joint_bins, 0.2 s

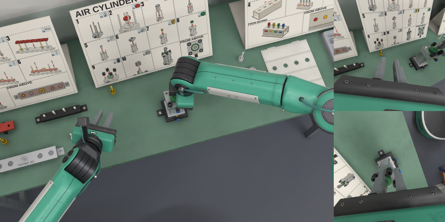R joints 108 6 -120 70 -63 71 162, 679 7 146, 0 1 -100, -95 30 0, 23. L joints 86 62 -91 111 -123 36 35, 684 245 190, 72 -40 -57, -49 -87 -1, 19. Torso joints 592. Camera 291 169 1373, 29 -8 -95, -28 -96 0

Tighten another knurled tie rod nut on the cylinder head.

128 128 128 128 128 128 128 66 128 128 128 128 128 128 128 43 128
